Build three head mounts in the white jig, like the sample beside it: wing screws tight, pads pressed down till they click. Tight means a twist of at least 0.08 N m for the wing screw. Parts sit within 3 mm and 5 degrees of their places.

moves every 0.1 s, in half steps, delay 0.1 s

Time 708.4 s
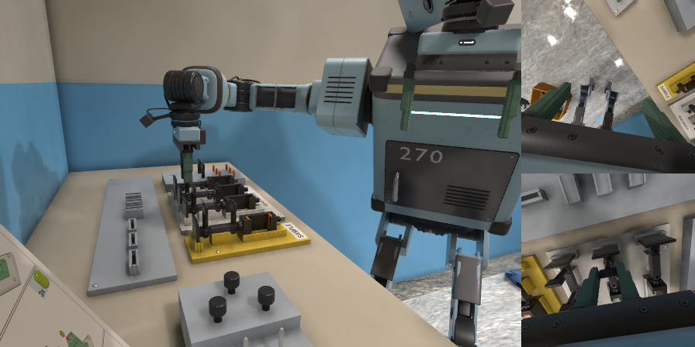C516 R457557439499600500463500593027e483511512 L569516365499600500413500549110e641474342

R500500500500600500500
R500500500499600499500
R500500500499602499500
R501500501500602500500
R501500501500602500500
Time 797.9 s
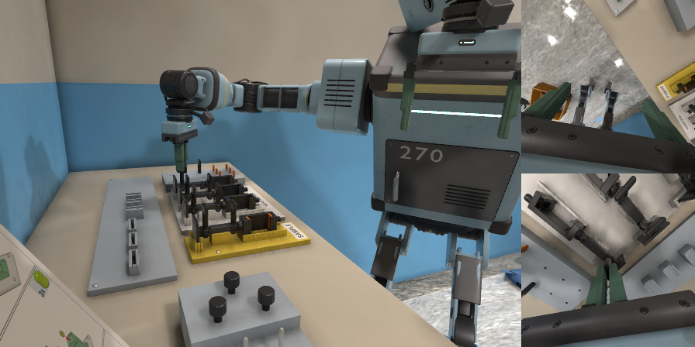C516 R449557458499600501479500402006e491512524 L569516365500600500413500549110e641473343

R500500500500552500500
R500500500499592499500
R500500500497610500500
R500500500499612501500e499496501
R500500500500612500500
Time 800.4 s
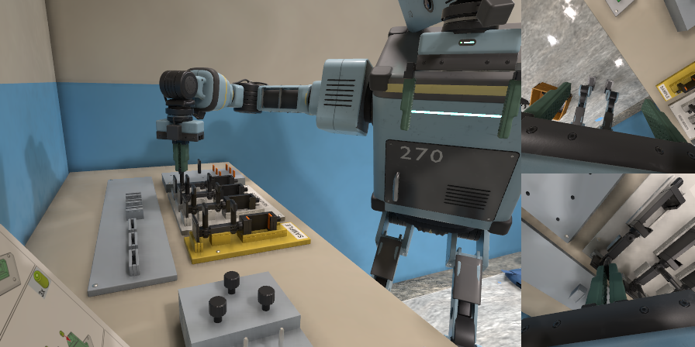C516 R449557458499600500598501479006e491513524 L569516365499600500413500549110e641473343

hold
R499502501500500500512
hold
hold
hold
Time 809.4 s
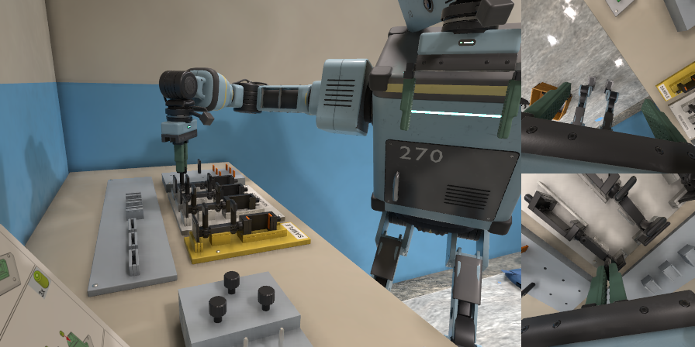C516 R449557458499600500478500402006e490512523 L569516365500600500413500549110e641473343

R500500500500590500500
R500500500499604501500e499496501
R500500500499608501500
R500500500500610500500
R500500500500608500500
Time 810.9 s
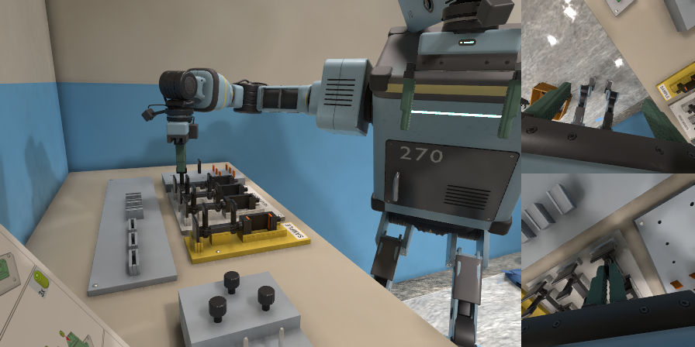C516 R449557458499600500512500599006e491513524 L569516365500600500413500549110e641473343

R500502500500608500500
R500502500500604500500
R500502500500586500500e499496501
R500502500500564500500
R500502500500548500500
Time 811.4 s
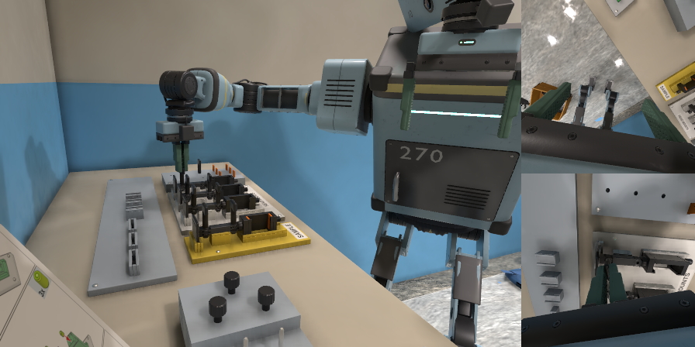C516 R449557458499600500580500560006e490512523 L569516365499600500413500549110e641473343

R500502500500538500500
R500502500500528500500
R500502500500520500500
hold
hold
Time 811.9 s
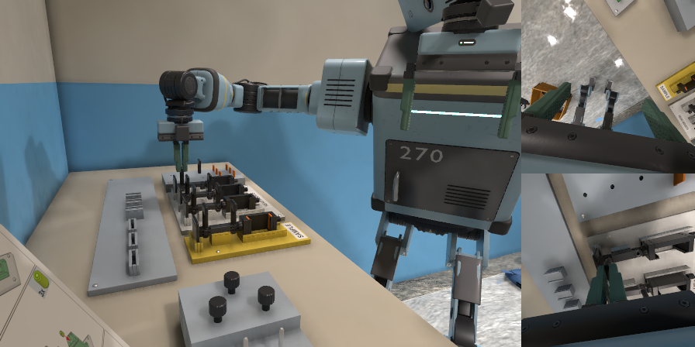C516 R449557458499600500593501536006e490512523 L569516365500600500413500549110e641473343

R500502500500502500528
hold
hold
hold
R500498500500500500504
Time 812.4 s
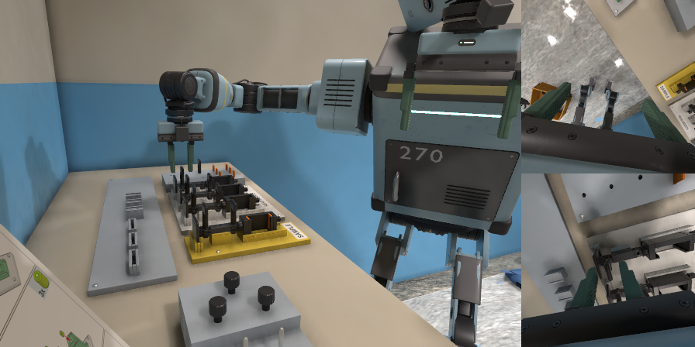C516 R449557458499600500594500535034e490513523 L569516365500600500413500549110e641473343

R500494500
R500488500
R500478511500486500500
R501472533500466500500
R504474558500444500500e527504535
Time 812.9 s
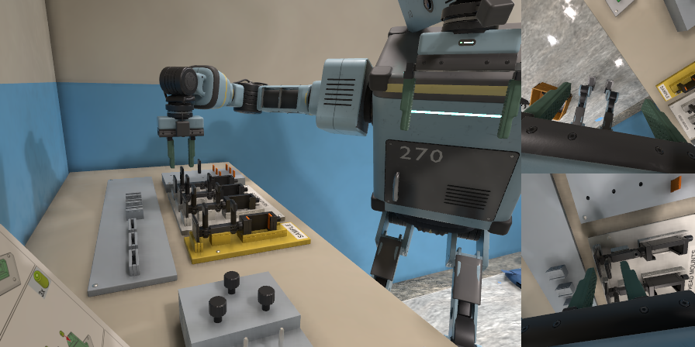C516 R449554460499600500591501542038e491513524 L569516365500600500413500549110e641473343

R504482578500424500500e538504547
R504488589501414499500
R504494589501412499500
R506500588500412500500
R506506588500412500500
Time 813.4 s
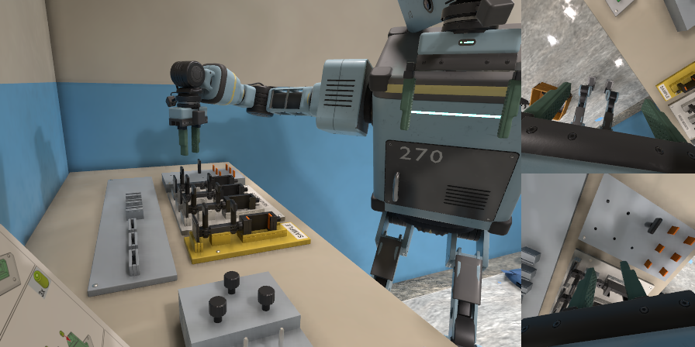C516 R451550482500600500538500592038e501515535 L569516365499600500413500549110e641473343

R506508588503412500500e547506535
R504516581503418500500e547504532
R503528568500432500500e541502527
R502528544500454500500e528504517
R501518518501478499500
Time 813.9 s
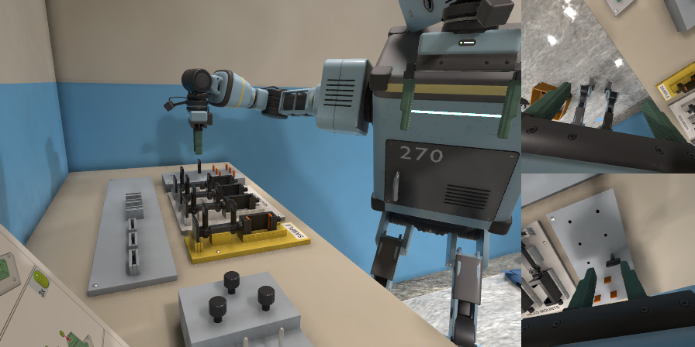C516 R452555503500600499468501595038e515518545 L569516365500600500413500549110e641473343

R500508503
hold
hold
hold
R500510500
R501520499
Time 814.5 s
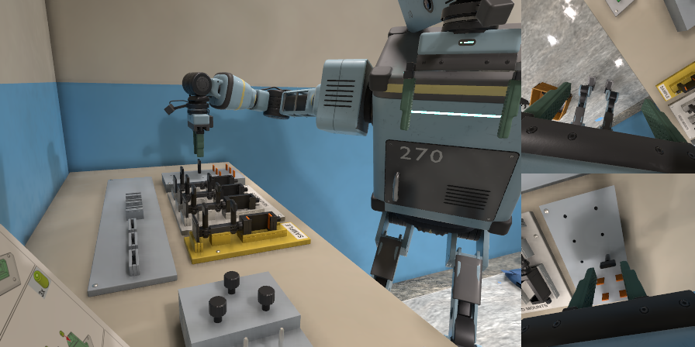C516 R452557504500600500462500593038e516518546 L569516365499600500413500549110e641473343

R501526499
R500528500
R500524500499500501500
R500514500
hold
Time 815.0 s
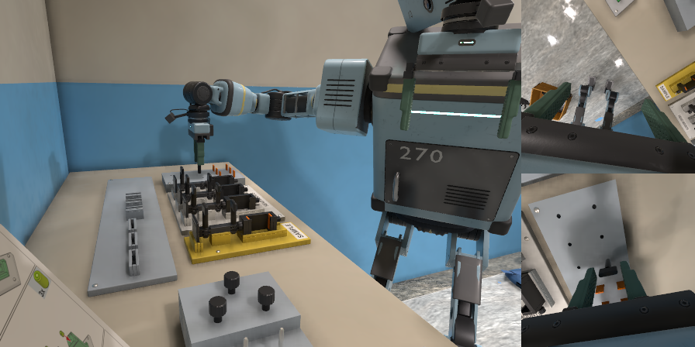C516 R452564504500600499462500593038e517520546 L569516365500600500413500549110e641473343

hold
R500500500500500500462
hold
hold
hold
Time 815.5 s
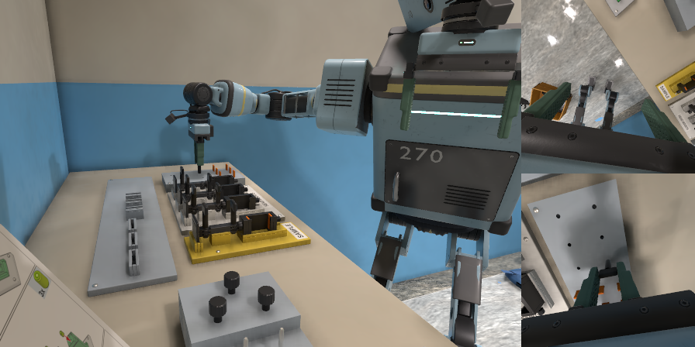C516 R452564504500600499462500593027e517520546 L569516365500600500413500549110e641473343

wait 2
R500492500
R500482500
R500470500
R501462496
R503462480
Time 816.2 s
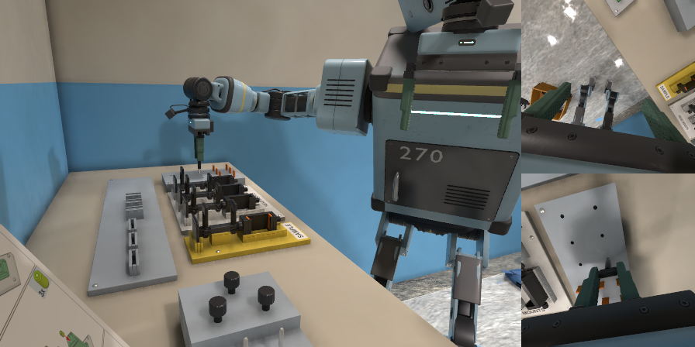C516 R452558504499600499462501593027e516519546 L569516365500600500413500549110e641473343

R508466460
R515472436
R520474415
R521480408
R522486407e455486466
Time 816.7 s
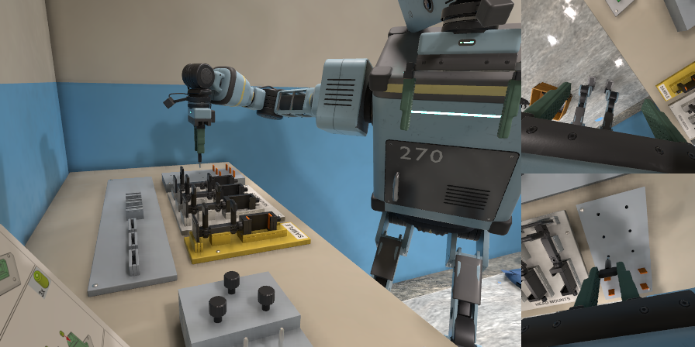C516 R456550488499600500462500593027e510518542 L569516365500600500413500549110e641473343

R522492407500500500500e453484462
R521498408e455484463
R517508426
R511514449
R507514473
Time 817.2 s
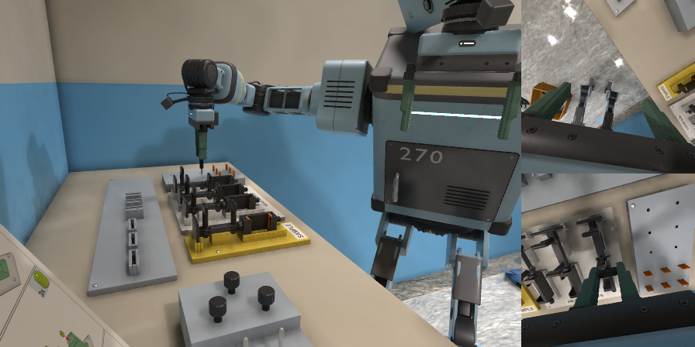C516 R461550464499600500462499593027e497514531 L569516365500600500413500549110e641473343

R503510492
R500506500
hold
hold
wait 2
R501504501
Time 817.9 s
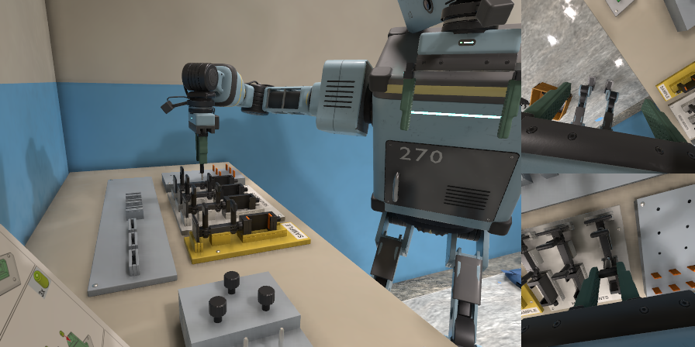C516 R462552463499600500462500593027e497514531 L569516365500600500413500549110e641473343

R501508501
R500510500
R500512500499500499500
R500512500
R499510501
